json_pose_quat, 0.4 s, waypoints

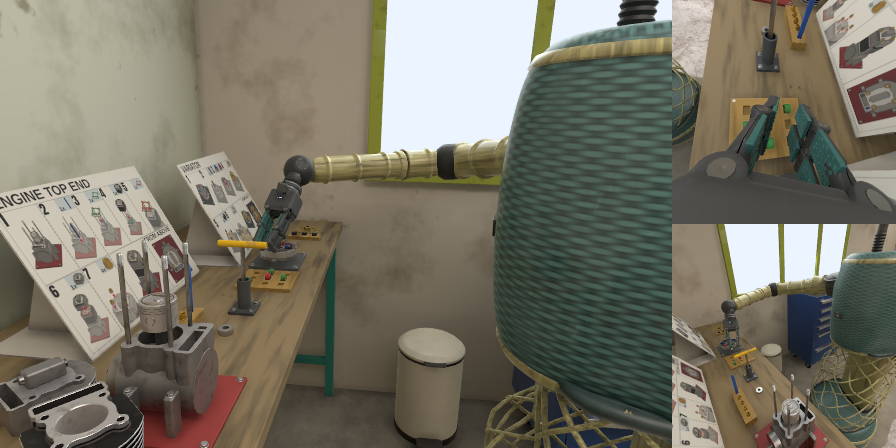R 751 -158 103, 2 71 -71, 100 -2 1, 24. Base. Camera 164 753 422, 39 -89 -24, -92 -40 2
{"arm": {"position": [0.751, -0.158, 0.103], "rotation": [0.264, -0.659, -0.647, -0.277], "gripper": 0.024}, "base": [0.000, 0.000, 0.000]}

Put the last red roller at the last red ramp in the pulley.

{"arm": {"position": [0.737, -0.137, 0.082], "rotation": [0.329, -0.550, -0.729, -0.242]}}
